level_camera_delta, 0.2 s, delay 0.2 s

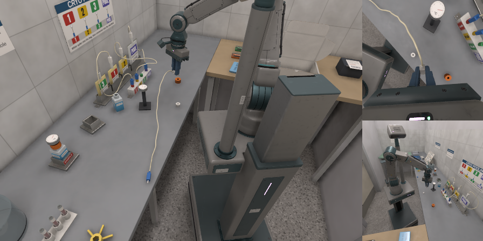R -11 536 910, -7 100 -6, -64 0 77, 13. Base. Camera 711, 2 69 73, 100 -3 0

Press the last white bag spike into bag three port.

R420452493491532515487 B500500500
